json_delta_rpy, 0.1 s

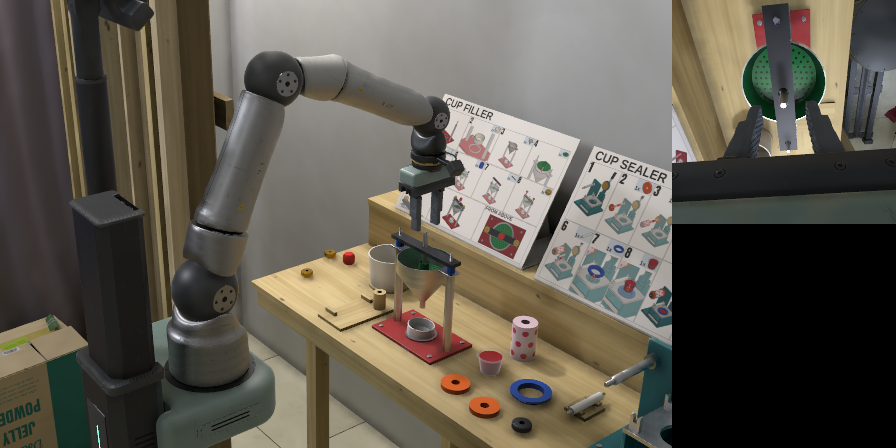R 544 -9 272, 1 1 -100, -100 -1 -1, 42. Camera -679 -1346 1075, 55 73 -41, 80 -60 0

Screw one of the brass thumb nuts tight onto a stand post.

{"arm": {"position": {"x": -0.9, "y": 10.7, "z": 4.2}, "rotation": {"roll": 0.0, "pitch": 0.3, "yaw": 1.6}, "grip": 0.43}}
